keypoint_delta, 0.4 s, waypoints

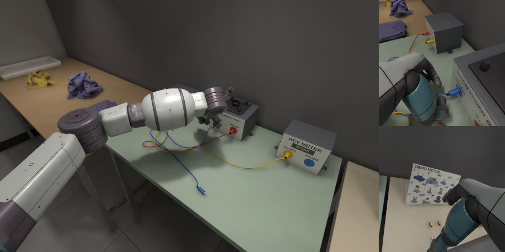R 455 215 110, 0 100 0, 96 0 28, 119, tips 21 -14 152, 30 130 154, 6 130 155. L 102 555 748, 39 90 20, 72 -16 -68, 13, tips 23 -35 133, 26 -81 135, 9 -55 89. Base. Camera 1485, -1 60 80, 100 1 0

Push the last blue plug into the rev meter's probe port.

R500500500499500500499500500t500500500 L457485437491504457519500465t500499500i499500500m500501504 B500500500
